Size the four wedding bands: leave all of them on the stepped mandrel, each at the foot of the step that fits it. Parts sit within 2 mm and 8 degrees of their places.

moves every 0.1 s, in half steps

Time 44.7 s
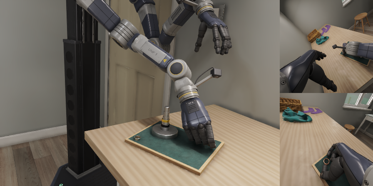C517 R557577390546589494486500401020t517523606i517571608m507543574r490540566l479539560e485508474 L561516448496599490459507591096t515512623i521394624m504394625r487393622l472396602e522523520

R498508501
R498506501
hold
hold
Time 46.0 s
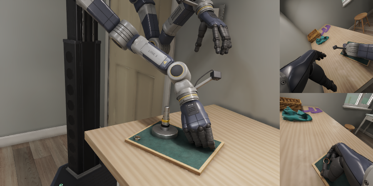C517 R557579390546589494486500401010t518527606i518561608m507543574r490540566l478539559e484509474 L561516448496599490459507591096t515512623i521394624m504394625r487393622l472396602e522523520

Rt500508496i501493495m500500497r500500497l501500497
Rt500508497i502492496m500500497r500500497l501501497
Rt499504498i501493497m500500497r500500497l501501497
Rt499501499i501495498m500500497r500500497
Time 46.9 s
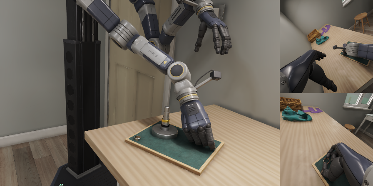C517 R557579390546589494486500401009t518529607i518562608m507543566r490540559l479540553e484509474 L561516448496599490459507591096t515512623i521394624m504394625r487393622l472396602e522523520

R495478503e509488513
R493464504e508488523
R483452508t499501498m500501499r499502499l500500499e507486535
R469444512e505484547
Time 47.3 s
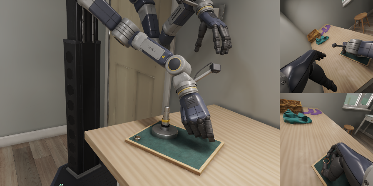C517 R555572391546589494486500401009t518529607i518562608m507545564r490542557l478541552e486506479 L561516448496599490459507591096t515512623i521394624m504394625r487393622l472396602e522523520

R453440520e497488560
R438440526t499502499e489494566
R429444530t500503498i501495497m500500499l500501500e481498565
R427454531t500504498i501494497
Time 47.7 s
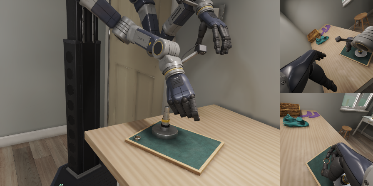C517 R543559396546589494486500401010t517529606i518562608m507545564r490543556l478541551e484505494 L561516448496599490459507591096t515512623i521394624m504394625r487393622l472396602e522523520

R430466528500500500500t500505497i501493496
R436478525t499506497i501491495r500500499
R446488522
R456496516t499506496i502490495
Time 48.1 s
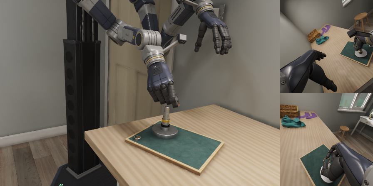C517 R529554402546588494486500401009t518530607i518562608m507545563r490543556l478542551e476508503 L561516448496599490459507591096t515512623i521394624m504394625r487393622l472396602e522522520

R468500511t500505497i502491496l501500499
R479502508t499502498i501494497
R488504505t499500498i501495497
Rl500500501
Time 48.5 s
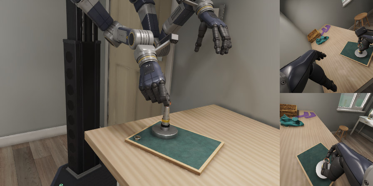C517 R525555404546589494486500401009t518529607i518562608m507545563r490543556l478542551e472510506 L561516448496599490459507591096t515512623i521394624m504394625r487393622l472396602e522522520

Rt499501498i501495498r500500501
hold
hold
Rt500504498i501494497m500500501
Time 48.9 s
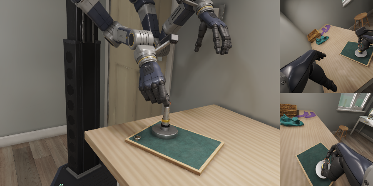C517 R525555404546589494486500401010t517529606i518561608m507545563r490543557l478542552e472510506 L561516448496599490459507591096t515512623i521394624m504394625r487393622l472396602e522522520

R500502500t500505498i501493497
R500506500t500507497i501491496m499500500r500500499
R499508502m500500499l501500499
R498508501
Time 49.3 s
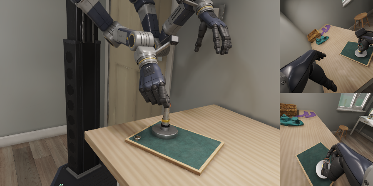C517 R525556404546589494486500401009t517530607i518562609m506545563r490543556l478542551e472510505 L561516448496599490459507591096t515512623i521394624m504394625r487393622l472396602e522522520

R498508501
R498508501
R498510501
R498510499
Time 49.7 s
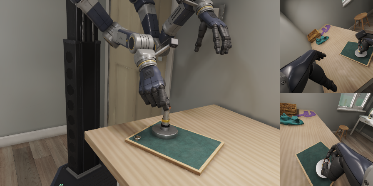C517 R525558404546589494486500401009t517530607i518562609m507545563r490543556l478542551e472511505 L561516448496599490459507591096t515512623i521394624m504394625r487393622l472396602e522522520

R498510499
R498508501
R499508502
R499510502
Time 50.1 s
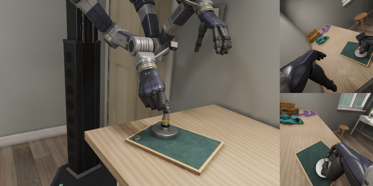C517 R525560404546589494486500401009t517530607i518562609m507545563r490543556l478542551e471511505 L561516448496599490459507591096t515512623i521394624m504394625r487393622l472396602e522522520

R498510501
R498510501
R498510499
R498508499
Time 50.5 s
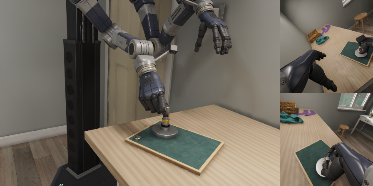C517 R525563404546589494486500401009t517530607i518562609m507545563r490543556l478542551e471512504 L561516448496599490459507591096t515512623i521394624m504394625r487393622l472396602e522522520

R498508501
R498508501
hold
Ri502489495r500501500
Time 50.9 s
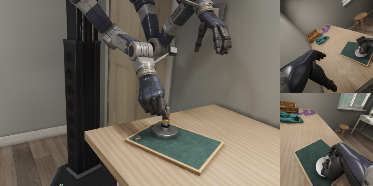C517 R525564404546589494486500401009t518530607i518562609m507545563r490543556l478542551e470513504 L561516448496599490459507591096t515512623i521394624m504394625r487393622l472396602e522522520

Ri502490495
Rt499507496i502488494
Rt500504498i501494497
Rt501500500i500499500
Rt500498500i500502500
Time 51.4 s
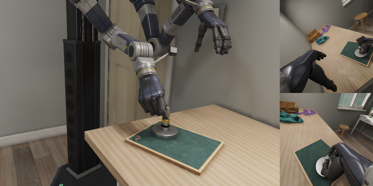C517 R525564404546589494486500401009t518530607i518562609m507545563r490543556l478542551e470513504 L561516448496599490459507591096t515512623i521394624m504394625r487393622l472396602e522522520

Rt500497500i500503500
Rt499495502i500504500r500499500
Rt499494501i499507500m500499503r500498502l500499501
Rt499498499i499505499m500499506r500499504l501497503
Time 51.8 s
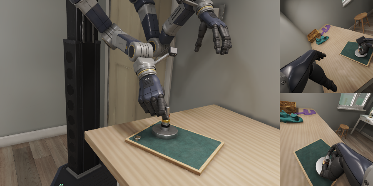C517 R525565404546589494486500401017t518525608i517567609m507545563r490542556l478542551e470513504 L561516448496599490459507591096t515512623i521394624m504394625r487393622l472396602e522522520

Rr500499504l500499504
Ri500500499m500500506r500499507l500499503
Rm500500505l500499505
R494498500m500500505r500499505
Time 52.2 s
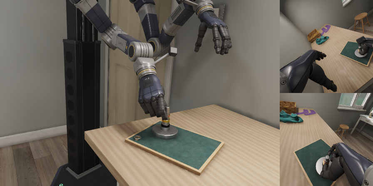C517 R525564404546589494486500401018t517524606i517570608m507544570r490541563l478540555e470513504 L561516448496599490459507591096t515512623i521394624m504394625r487393622l472396602e522522520

R487498502l501500504
R473502500
R457506496
R444512486
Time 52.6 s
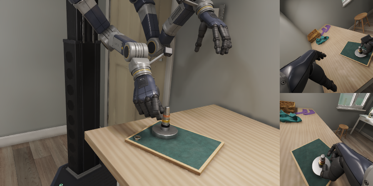C517 R521565404546589494486500401017t517525606i517570608m507544574r490540566l479539560e467515505 L561516448496599490459507591096t515512623i521394624m504394625r487393622l472396602e522522520

R439518472499500502500
R442524464501500504500
R450528463
R464528467
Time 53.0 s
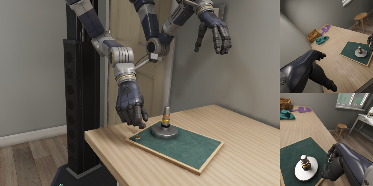C517 R508570397544590494486500401017t517525606i517570608m507544574r490540566l479539560e460522499 L561516448496599490459507591096t515512623i521394624m504394625r487393622l472396602e522522520

R476526474499500502500
R484520483
R491514493
R496508499
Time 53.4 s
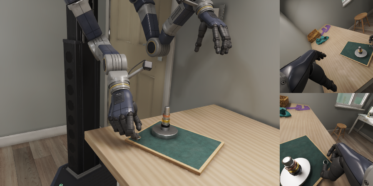C517 R504575392543590494486500401017t517525606i517570608m507544574r490540566l479539560e458524495 L561516448496599490459507591096t515512623i521394624m504394625r487393622l472396602e522522520

hold
hold
hold
R498502501
R499506502
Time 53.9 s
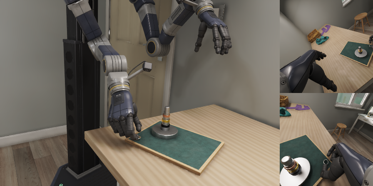C517 R504576392543590494486500401017t517525606i517570608m507544574r490540566l479539560e458525495 L561516448496599490459507591096t515512623i521394624m504394625r487393622l472396602e522522520

R499512502
R498512501
R498510501
R499506502
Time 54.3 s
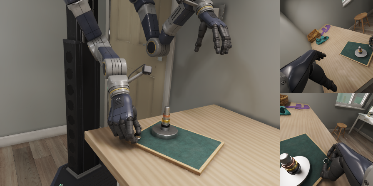C517 R504579392543590494486500401017t517525606i517570608m507544574r490540566l479539560e457525495 L561516448496599490459507591096t515512623i521394624m504394625r487393622l472396602e522522520

hold
hold
hold
Rt501505500i501495500
hold
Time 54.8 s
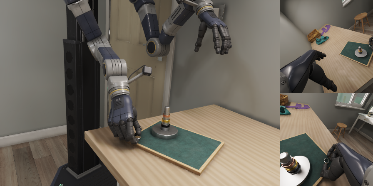C517 R504579392543590494486500401014t518527606i517567608m507544574r490540566l479539560e457525495 L561516448496599490459507591096t515512623i521394624m504394625r487393622l472396602e522522520

Rt500504500i500495500
Ri500495500
Rt500501500i501495500
Rt500502500i501495500
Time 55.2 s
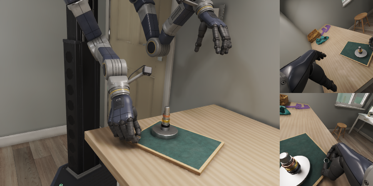C517 R504579392543590494486500401008t518530606i518561608m507544574r490540566l479539560e457525495 L561516448496599490459507591096t515512623i521394624m504394625r487393622l472396602e522522520

Rt500503500i501495500
Rt500501499i500499499
Rt500504498i500496497m500500498r500500498l500500498
Rt501507496i501493495m500500497r500500497
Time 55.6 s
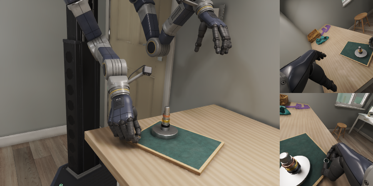C517 R504579392543590494486500401007t518531606i518561608m507544573r490540565l479539559e457525495 L561516448496599490459507591096t515512623i521394624m504394625r487393622l472396602e522522520

Rm500500497r500500497l501500497
Rt500507497m500500497r500500497
Rt499504498i501494498m500500497r500500497l501500498
Rm500500497r500500497l500500498
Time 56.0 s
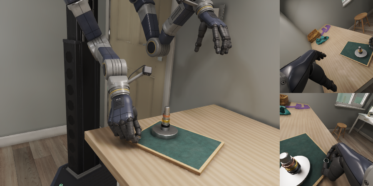C517 R504579392543590494486500401007t518531607i518561608m507544569r490540561l480539556e457525495 L561516448496599490459507591096t515512623i521394624m504394625r487393622l472396602e522522520

Rm500500497r500500497l500500498
R498496501m500500497r500500497l500500498
R498490501
R501478502m500500497r499501498l500501498
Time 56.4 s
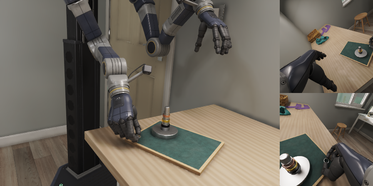C517 R504577392543590494486500401007t518531607i518561608m507544566r491540558l479539553e457525495 L561516448496599490459507591096t515512623i521394624m504394625r487393622l472396602e522522520

R507466506
R514452510
R525440515r500502499l500501499
R534436520
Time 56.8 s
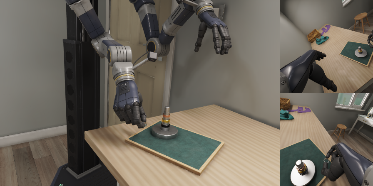C517 R508566395543590494486500401007t518531607i518561608m507544564r490541557l478541552e461522498 L561516448496599490459507591096t515512623i521394624m504394625r487393622l472396602e522522520

R545434525
R548440528
R548452528
R543468525
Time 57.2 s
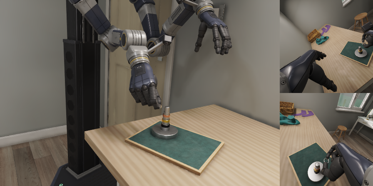C517 R519555400543590494486500401007t518531607i518561608m507544564r490542557l478541551e469515502 L561516448496599490459507591096t515512623i521394624m504394625r487393622l472396602e522522520

R537482523
R526492518e518480509
R518498511
R509504507
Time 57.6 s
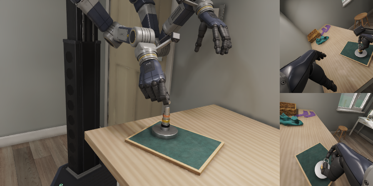C517 R524554404543590494486500401007t518531607i518561608m507544564r490542557l478541551e472511505 L561516448496599490459507591096t515512623i521394624m504394625r487393622l472396602e522523520

R501506502
hold
R498502501
R498502501
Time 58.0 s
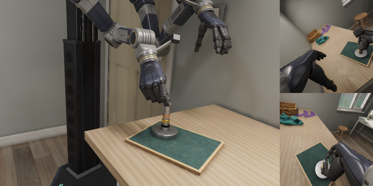C517 R525555404543590494486500401007t518531607i518561608m507544564r490542557l478541551e472511505 L561516448496599490459507591096t515512623i521394624m504394625r487393622l472396602e522522520

hold
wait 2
R498500499t500506497i501492496
R498502501t500507496i502491495m500501500r500501500
R499506502m500501499r500501499
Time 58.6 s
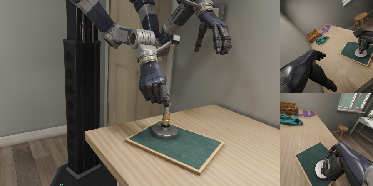C517 R525555404543590494486500401007t518531607i518561608m507545564r490543557l478541551e472511505 L561516448496599490459507591096t515512623i521394624m504394625r487393622l472396602e522523520

R499508502
R498508501
R498506501
R498506501
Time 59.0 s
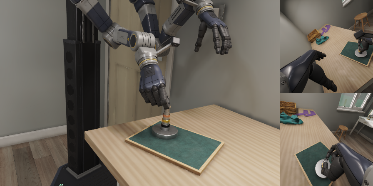C517 R525557404543590494486500401007t518531607i518561608m507545563r490543556l478541551e471512504 L561516448496599490459507591096t515512623i521394624m504394625r487393622l472396602e522523520

R498508499
R498508499
R498508501
R498508501
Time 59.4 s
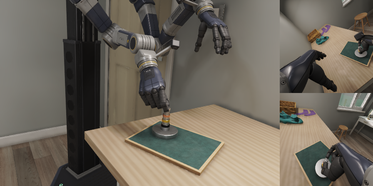C517 R525559404543590494486500401007t518531607i518561608m507545563r490543556l478541551e471512504 L561516448496599490459507591096t515512623i521394624m504394625r487393622l472396602e522523520

R500508500
R500506500
R498502501
Rt500508496i501490495
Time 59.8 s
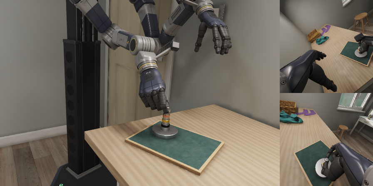C517 R525560404543590494486500401007t518531607i518561608m507545563r490543556l478541551e471513504 L561516448496599490459507591096t515512623i521394624m504394625r487393622l472396602e522522520

Rt500507496i501491495
hold
Rt500503498i501495498
Rt500500499i501500500
Rt500498500i500502500
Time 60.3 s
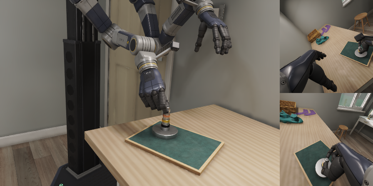C517 R525560404543590494486500401007t518531607i518561608m507545563r490543556l478541551e471513504 L561516448496599490459507591096t515512623i521394624m504394625r487393622l472396602e522523520

Rt500497500i500503500
Rt500495501i499504500
Rt499493500i499508500m500499503r500499502l500499502
Rt498489501i498515499m500499507r500497503l500499504
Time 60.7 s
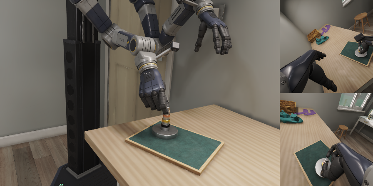C517 R525560404543590494486500401013t518527607i518565608m507545563r490543556l478541551e471513504 L561516448496599490459507591096t515512623i521394624m504394625r487393622l472396602e522523520

Rt497489504i498516504m500498507r500498506l500499503
Rt498490505m499499507r500499504l501499505
hold
Rm500501503r500500502l501499504
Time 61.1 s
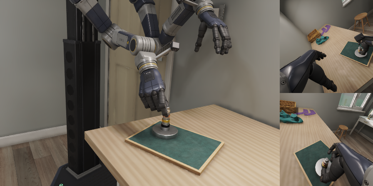C517 R525560404543590494486500401035t515513612i516582612m506543572r490540562l479539557e471513504 L561516448496599490459507591096t515512623i521394624m504394625r487393622l472396602e522523520

Rr500500502l500500502
R498494501m500500501r500500502
R498486501r500500502
R496472501r500500502
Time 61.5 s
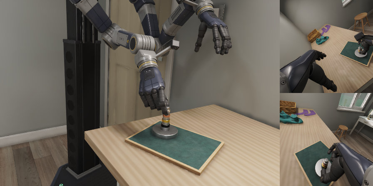C517 R524558404543590494486500401036t515512612i516582612m506543574r490540565l479539559e471512504 L561516448496599490459507591096t515512623i521394624m504394625r487393622l472396602e522523520

R489454501
R476436504
R459424507
R443426509
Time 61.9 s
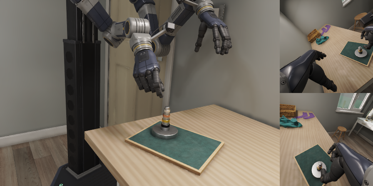C517 R520546404543590494486500401036t515512612i516582612m506543574r490540566l479539559e471510507 L561516448496599490459507591096t515512623i521394624m504394625r487393622l472396602e522523520

R435434510
R435448510
R441464508
R455476506
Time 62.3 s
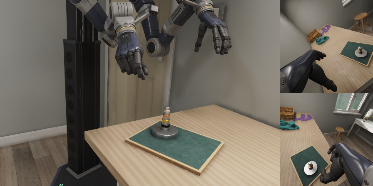C517 R505534407544590494486500401036t515512612i516582612m506543574r490540566l479539559e469511509 L561516448496599490459507591096t515512623i521394624m504394625r487393622l472396602e522522520

R472484504e501496502
R484492504
hold
hold
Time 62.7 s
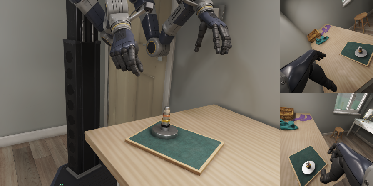C517 R502533407543590494486500401036t515512612i516582612m506543574r490540566l479539559e468511510 L561516448496599490459507591096t515512623i521394624m504394625r487393622l472396602e522522520

R498500499
hold
hold
hold
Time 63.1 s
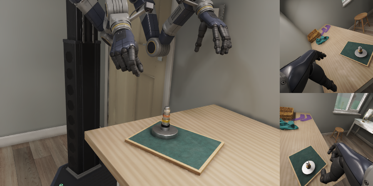C517 R502533407543590494486500401036t515512612i516582612m506543574r490540566l479539559e468511510 L561516448496599490459507591096t515512623i521394624m504394625r487393622l472396602e522522520

hold
hold
hold
hold
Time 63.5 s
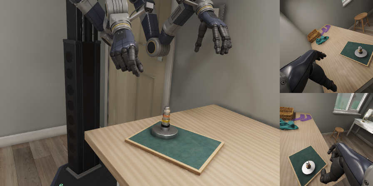C517 R502533407543590494486500401036t515512612i516582612m506543574r490540566l479539559e468511510 L561516448496599490459507591096t515512623i521394624m504394625r487393622l472396602e522522520

done
